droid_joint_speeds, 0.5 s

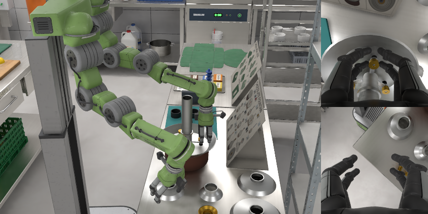R joints 47 7 69 17 123 149 38, 378 -493 177, -19 28 -94, 82 58 1, 75, tips 18 -45 147, 18 45 147, -18 45 146, -18 -45 147. L joints -29 31 47 4 30 -98 149, 567 -76 124, 0 0 -100, -1 -100 0, 12, tips 19 13 147, 18 -14 147, -18 -20 147, -18 18 147. Torso joints 817. Base. Camera 368 -1615 1149, 0 87 -48, 100 -1 -3

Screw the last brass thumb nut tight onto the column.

[0.00, 0.02, -0.02, 0.00, 0.00, 0.00, 0.01, 0.41, 0.000, 0.000, 0.000, 0.000, 0.000, 0.000, 0.000, 0.000, 0.000, 0.000, 0.000, 0.000, -0.03, 0.03, -0.12, 0.13, 0.02, -0.05, -1.02, 1.00, 0.000, -0.031, -0.016, 0.000, 0.045, -0.023, 0.000, 0.050, -0.026, 0.000, -0.050, -0.026, 0.000, 0.000, 0.000, 0.000]
